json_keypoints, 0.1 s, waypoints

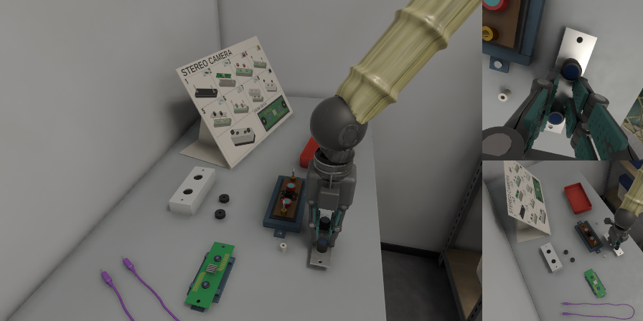R 685 -34 40, 0 0 -100, -99 -17 0, 19. Camera 609 433 498, 40 -74 -54, -89 -45 -5
{"arm": {"points": [685.0, -33.6, 159.5, 704.7, -30.4, 39.6, 666.2, -37.0, 39.5]}}

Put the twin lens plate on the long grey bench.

{"arm": {"points": [682.2, -31.9, 145.0, 698.6, -29.1, 25.0, 665.7, -34.8, 25.0]}}
